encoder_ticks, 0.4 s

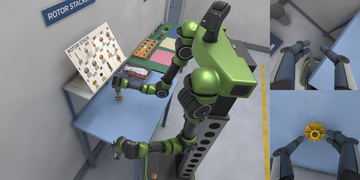R joints 0 9 94 -39 -93 -106, 528 -291 27, -1 1 -100, -17 99 1, 60, tips 0 -39 145, 12 38 146, -12 38 146. L joints 23 -13 125 50 -90 82, 464 262 107, 47 0 -88, 23 -97 12, 24, tips 0 21 146, 12 -20 147, -12 -20 146. Torso joints 638. Base. Camera 303 767 1153, 6 -71 -70, -99 -10 2
2052,2145,3116,1607,986,846,60,0,-39,145,12,38,146,-12,38,146,2305,1897,3467,2617,1022,2986,24,0,21,146,12,-20,147,-12,-20,146,638,0,0,2048

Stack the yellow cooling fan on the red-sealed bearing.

2051,2144,3099,1607,1000,858,61,0,-40,145,12,38,146,-12,38,146,2305,1897,3467,2617,1022,2986,24,0,21,146,12,-20,147,-12,-19,146,638,0,0,2048
